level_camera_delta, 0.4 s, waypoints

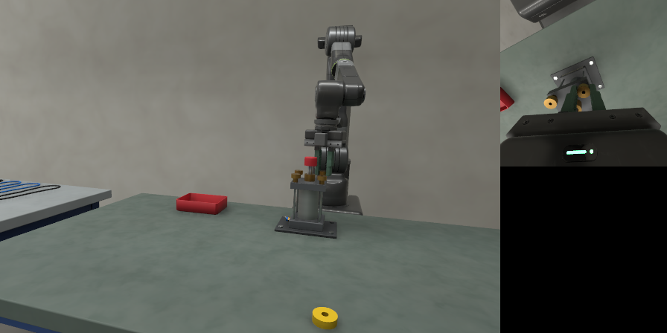R 220 134 893, 0 100 0, 83 0 -56, 23. Base. Camera 300, 0 14 99, 100 -3 0

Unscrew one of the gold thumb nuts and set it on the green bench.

R498500500500585500515 B500500500
